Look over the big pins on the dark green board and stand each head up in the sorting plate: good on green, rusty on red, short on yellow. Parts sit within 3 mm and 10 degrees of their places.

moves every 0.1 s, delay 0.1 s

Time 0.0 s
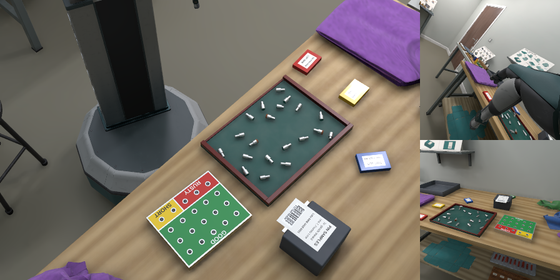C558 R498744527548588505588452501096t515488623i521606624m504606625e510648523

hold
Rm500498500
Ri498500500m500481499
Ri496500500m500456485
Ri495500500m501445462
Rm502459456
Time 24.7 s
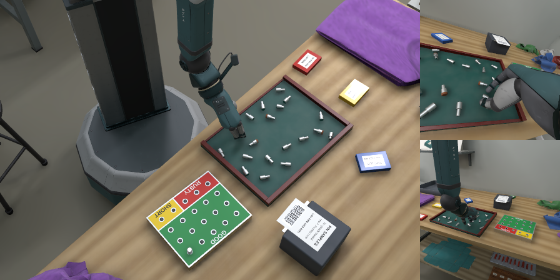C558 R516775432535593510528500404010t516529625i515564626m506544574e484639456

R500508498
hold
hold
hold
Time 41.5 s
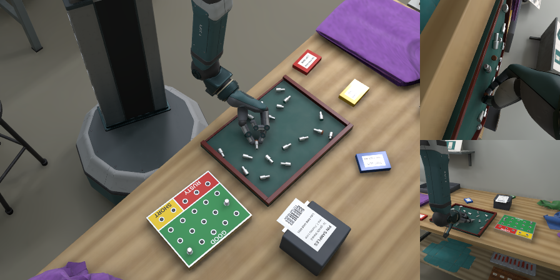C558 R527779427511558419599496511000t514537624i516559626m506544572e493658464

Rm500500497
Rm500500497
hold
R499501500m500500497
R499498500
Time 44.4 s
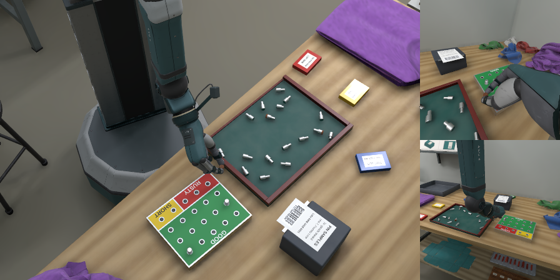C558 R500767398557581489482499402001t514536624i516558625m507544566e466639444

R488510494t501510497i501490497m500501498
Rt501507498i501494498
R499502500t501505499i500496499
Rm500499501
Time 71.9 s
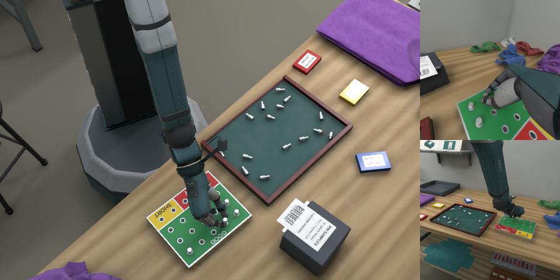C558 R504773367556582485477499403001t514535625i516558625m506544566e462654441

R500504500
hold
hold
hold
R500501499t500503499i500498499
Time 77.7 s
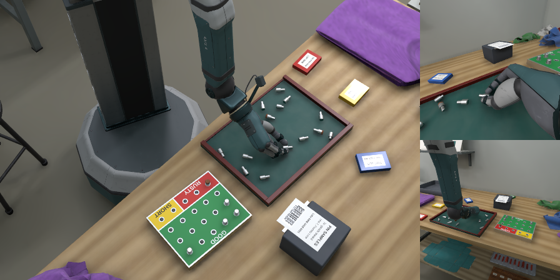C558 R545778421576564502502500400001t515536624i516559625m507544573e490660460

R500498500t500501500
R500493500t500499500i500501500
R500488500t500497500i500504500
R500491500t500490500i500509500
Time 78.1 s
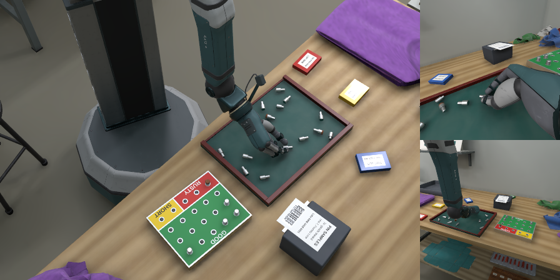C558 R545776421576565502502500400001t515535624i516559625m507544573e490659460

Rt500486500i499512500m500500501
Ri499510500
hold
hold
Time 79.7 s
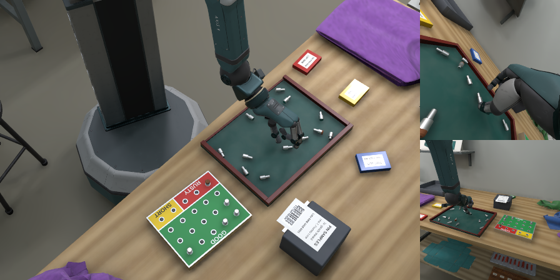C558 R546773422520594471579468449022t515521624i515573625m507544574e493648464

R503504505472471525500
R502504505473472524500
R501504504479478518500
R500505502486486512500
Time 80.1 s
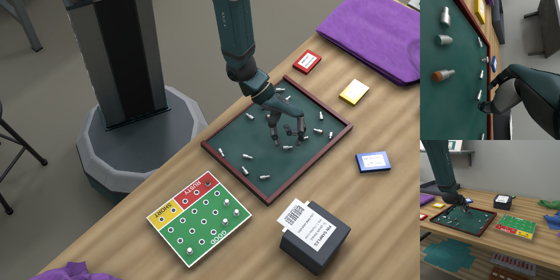C558 R547774423506578438600492500022t515521624i515573625m507544574e495648467

R500507501493493506500
R500508500
R500509500
R500508500
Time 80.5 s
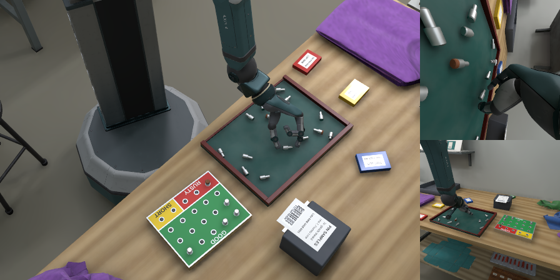C558 R547777423506573432600500510022t515521624i515573625m507544574e496651467

R500505500
hold
hold
Rt500505500i500496500
hold
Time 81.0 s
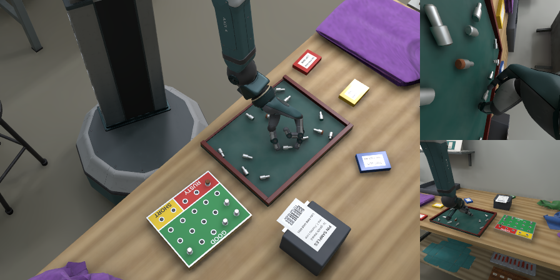C558 R547779422506573432600500509022t515521624i515573625m507544574e496653467

hold
Rt500504500i500496500
Rt501504500i500496500
Ri500496500
Rt501504500i501495500
Rt501500500i501499500m500500499
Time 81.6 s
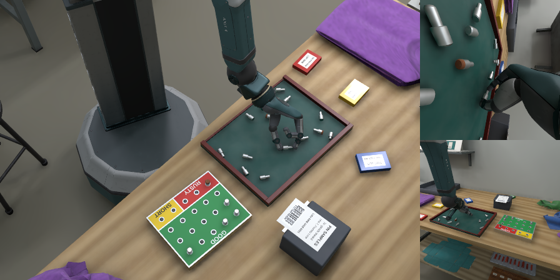C558 R547778423506573432600500509013t514527624i515568625m507543574e496653467

R500500500504503500500
R501499499512508500500
R502498497521515500500t500502500i500498500m500500499
R502498495528522499500
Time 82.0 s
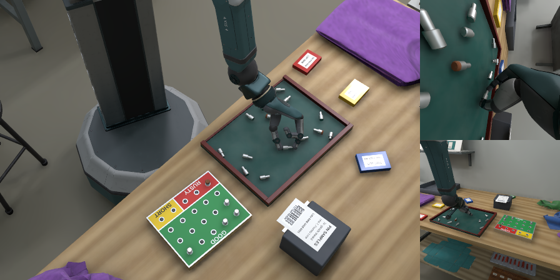C558 R547778423503577437600499505014t514527624i515567625m507544574e496651467

R502498494530528496500
R501499494528531493500
R500499494526533491500
R499500495524534489500
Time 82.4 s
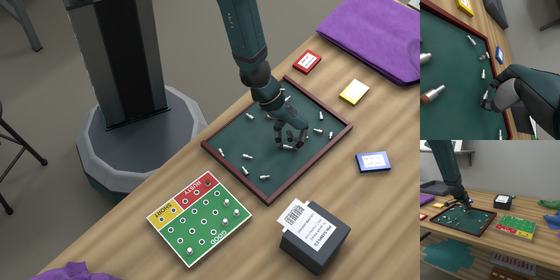C558 R548778422492596472595499469013t514527625i515567626m507544573e494647465

R498501495521535486500
R496501495519535483500
R495501496517535481500
R495502497515534478500
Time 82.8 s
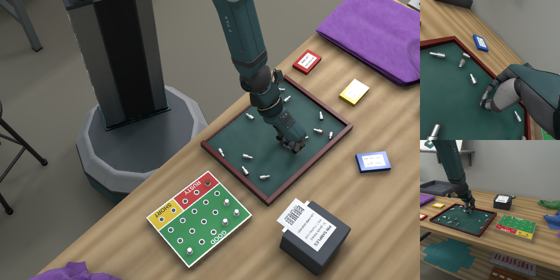C558 R548778422506600505569500428013t514527625i515567626m507544573e492647463

R494503498513533475500
R493504500511531472500
R493504501508525472500
R495504501504518477500t502501499i500498499
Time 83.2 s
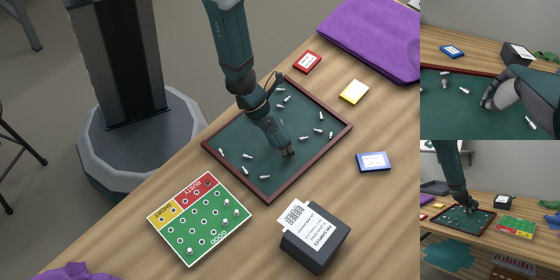C558 R547778421543589513529500404013t514528625i515567626m507544573e491650461

R497503500502510485500
R499502500501504493500
R499501500500501498500
hold
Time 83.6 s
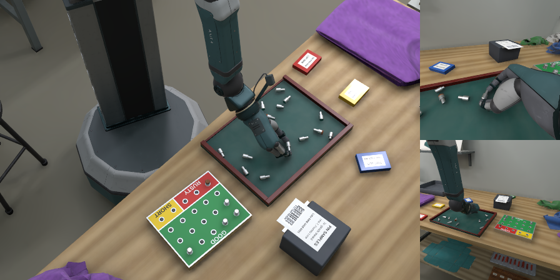C558 R546778421564577508511501401013t516527624i515567625m507544573e491655461

hold
R500500500t500501500i500499500
R500498500t500501500i500501500
R500493500t500498500i500502500
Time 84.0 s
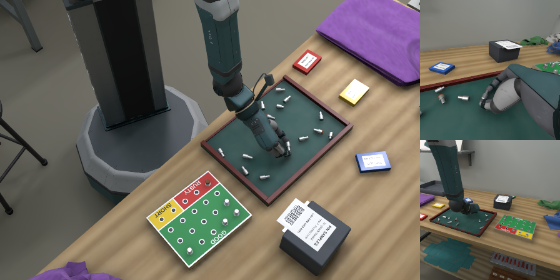C558 R546778421564576507511500401013t516527624i515567625m507544573e491655461

R500487499t500496500i500504500
R500490500t500495500i500504500
R500496500i500504500m500500501
hold
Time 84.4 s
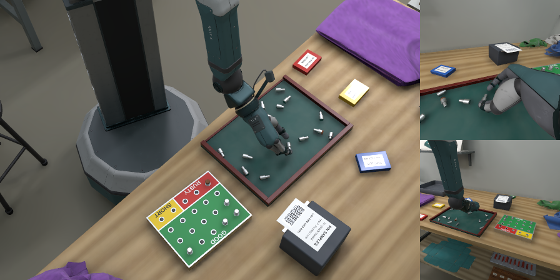C558 R546775422564577508511500401019t516523624i515571625m507544573e490651461

hold
Rt500499500
hold
Rt500503500i500497500m499500501
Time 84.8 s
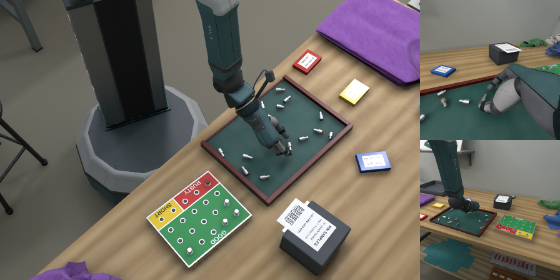C558 R546775421564577507511500401021t516522624i515573625m507544574e491651461

R501498500497497502500t500504500i500495500
R501497501493493506500
R502496502485485512500t499503500i499495500
R504496503478477518500t499503500i499495500
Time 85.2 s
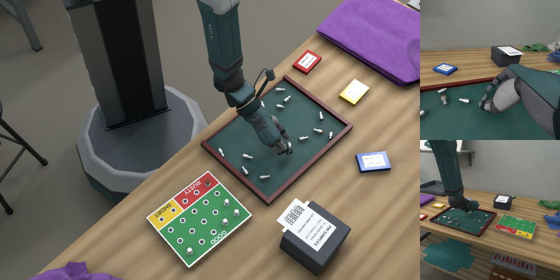C558 R546774421561579507516496401016t516525624i516569625m506543574e491651461

R505495504472471523500i500496500
R505496505470469525500t500499500i500498500
R504498506469468525500t501500500i500498500m500500499
R504500507468467525500t500499500m501500500
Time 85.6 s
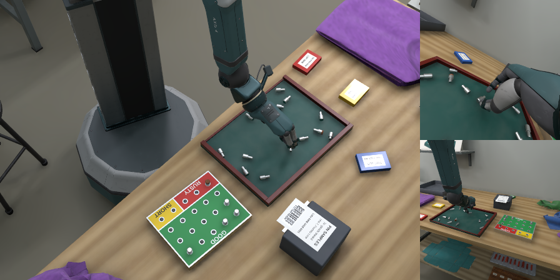C558 R547773422531595490560472425012t515527624i515565626m506543574e492647463

R504501507467467525500t500501500m500500499
R503502507467468525500i500501500m500500501
R502503507467468525500i500499499m499500500
R501505508467469524500t500502500i500501500m500500501
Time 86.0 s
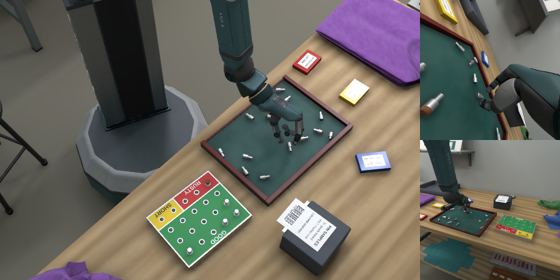C558 R547773423510589455594476475011t515527624i515564626m506543574e494647466

R500506506472474519500
R500506504480481514500
R500506502489490508500
R500508501
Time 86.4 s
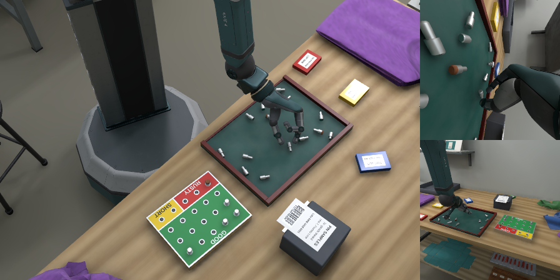C558 R548775425509570430599499512010t515529624i515564625m506543575e497650468

R499509500
R500508500500500500500
R500504500
hold
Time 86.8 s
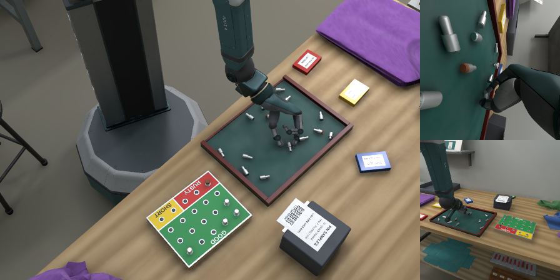C558 R548778425509569429599500513010t515529624i515564626m506543575e497653468

hold
R499503501493497496500t500504500i501495500
R498506502486495494500
R498505502488496495500i501494500
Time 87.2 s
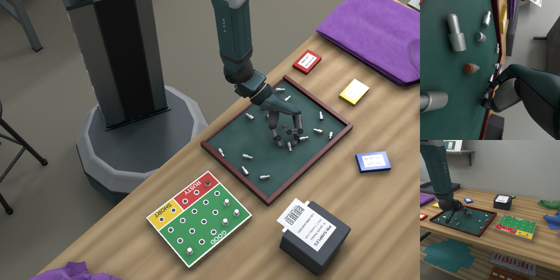C558 R548779425513564425599498516007t515531624i516563626m506543575e497655469

Rt500504501i500494500
Ri501493499
Rt501505500i501493499
Rt502503499i501495499
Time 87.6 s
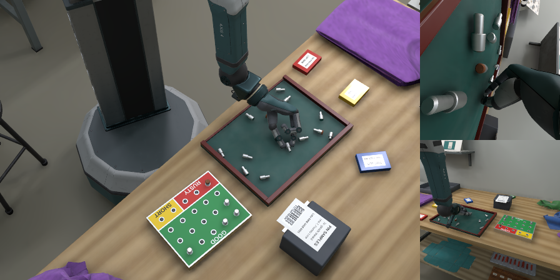C558 R548779425517558420598496518002t514534625i516558626m506543575e497660469

R499498500t502506498i501492498m500500498
R499494500t502510497i502488496m500500497
R500486499502501499500i502489496m500500497
R501481499505503497500t500507498i501493498m500500497
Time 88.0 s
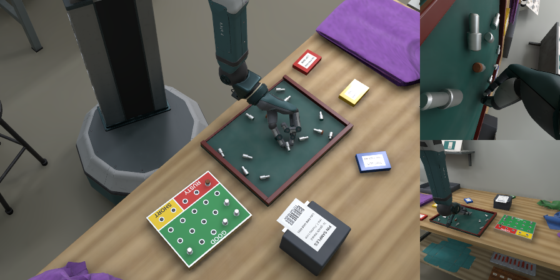C558 R547777425517558421598496518001t515534625i516556626m506543572e497658469

R502477498514509493500t501506498i501495498m500500497
R502477496523515488500m500500497
R503479494529520484500m500500497
R502482493530522483500
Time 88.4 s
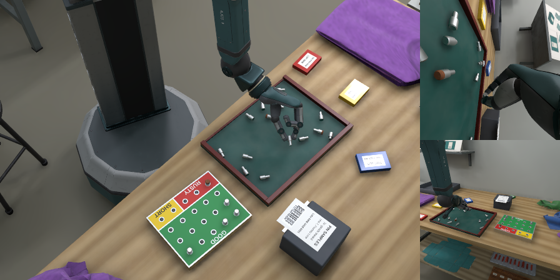C558 R548769424514573434598482501001t515534624i516557626m506544569e496648468

R501485492530523482500
R500487492530524482500
R499489491530525482500
R499490491529525482500
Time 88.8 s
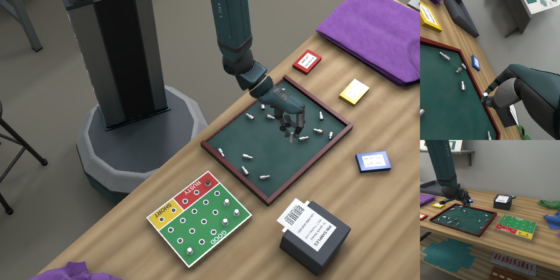C558 R549764423519592465585467458001t515534624i516557626m506544567e494640466

R497493490528526482500
R494495487528527482500
R488497478526528482500t500507498i501493498m500501499
R481499467524529483500t500508498i501492498m500501498
